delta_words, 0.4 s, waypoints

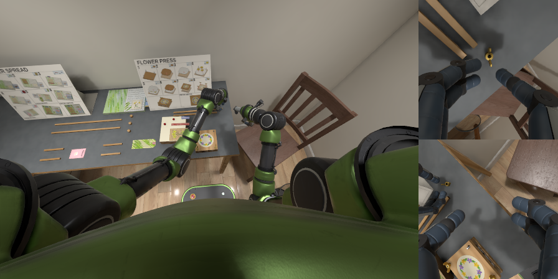R 179 639 421, -4 90 44, 78 30 -55, 60, tips 0 -39 145, 12 38 146, -12 37 147. L 75 724 563, 11 97 22, 64 -24 73, 18, tips 0 18 146, 12 -17 146, -12 -17 147. Base. Camera 781, 0 91 41, 100 0 0

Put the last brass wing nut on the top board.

R right 1 up 1 close 1t500500500i500500500m500500500 L right 6 down 22 away 14 tipnear 12 ccw 1 tipleft 6 close 1i500500501m500500500 B500500500
